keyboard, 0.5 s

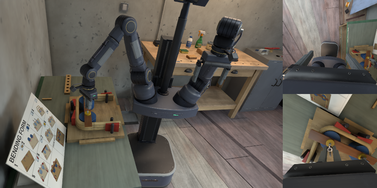R -198 698 880, 0 100 1, -72 0 70, 17. L 346 342 713, 0 100 0, -100 0 -9, 110. Base. Camera 1601, 9 54 84, 99 -16 0

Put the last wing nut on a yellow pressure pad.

R> a1 f11 x17
